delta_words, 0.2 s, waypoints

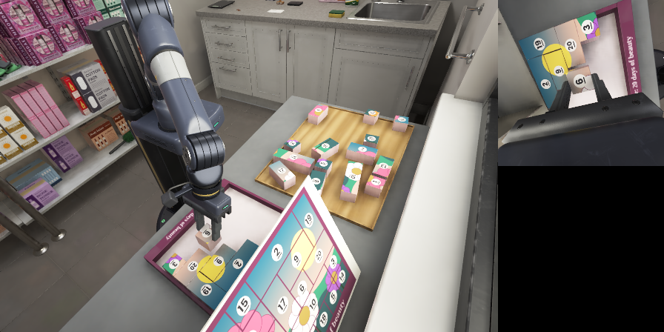R -158 552 357, -15 97 -20, -80 0 60, 42. Base. Camera 653, -7 69 72, 99 10 0

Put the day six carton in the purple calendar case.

R down 12 near 1 tipaway 0 close 10 B500500500
